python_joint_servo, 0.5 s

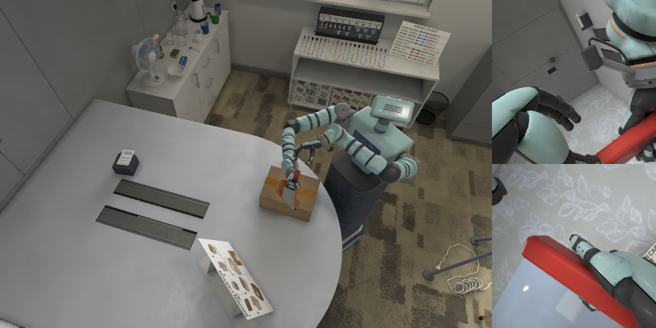R joints 79 38 -63 77 65 21 109, 583 55 1476, -15 91 40, 99 10 13, 0, tips 55 81 66, 18 34 66, 4 34 60. L joints 123 36 -77 91 78 -88 29, 526 -29 1531, 83 46 -31, -48 88 0, 42, tips 13 -12 105, 18 -67 105, 4 -67 105. Torso joints 434. Base. Camera 1216 552 2758, -31 -48 -82, -82 57 -2
right.servo_j([1.381, 0.656, -1.093, 1.347, 1.133, 0.361, 1.895])
right.gripper.move(0.000)
right.move_thumb(0.055, 0.081, 0.066)
right.move_index(0.018, 0.034, 0.066)
right.move_middle(0.004, 0.034, 0.060)
left.servo_j([2.149, 0.633, -1.346, 1.588, 1.361, -1.543, 0.506])
left.gripper.move(0.042)
left.move_thumb(0.013, -0.012, 0.105)
left.move_index(0.018, -0.067, 0.105)
left.move_middle(0.004, -0.067, 0.105)
torso.move(0.434)
base.move(0.000, 0.000, 0.000)

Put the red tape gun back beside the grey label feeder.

right.servo_j([1.386, 0.663, -1.097, 1.352, 1.131, 0.357, 1.899])
right.move_thumb(0.054, 0.080, 0.067)
right.move_index(0.018, 0.033, 0.060)
right.move_middle(0.004, 0.035, 0.054)
left.servo_j([2.150, 0.631, -1.347, 1.587, 1.362, -1.545, 0.507])
left.move_index(0.018, -0.068, 0.106)
left.move_middle(0.004, -0.067, 0.106)
base.move(0.003, -0.053, 0.020)
